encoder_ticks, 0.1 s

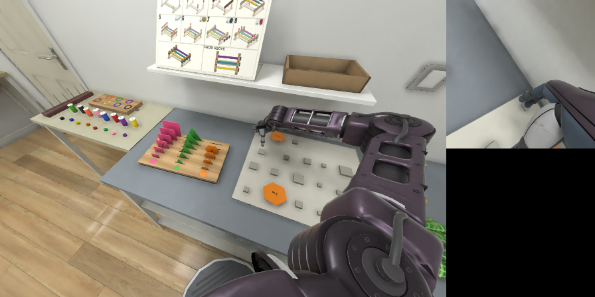R joints 94 79 -110 100 -127 52 -117, 489 -430 90, -1 -1 -100, 90 -43 0, 80, tips 12 -7 104, 20 86 105, 6 85 106, -8 34 55, -18 32 50. Torso joints 636. Base. Head -28 47. Camera 121 -41 557, 60 -32 -73, -47 -88 0
3118,2950,792,3191,608,2644,711,80,12,-7,104,20,86,105,6,85,106,-8,34,55,-18,32,50,636,0,0,2048,1729,2582

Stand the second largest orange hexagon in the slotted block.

3090,2942,794,3082,628,2598,698,80,12,-7,104,20,85,105,6,86,106,-9,34,55,-17,32,50,636,0,0,2048,1728,2582
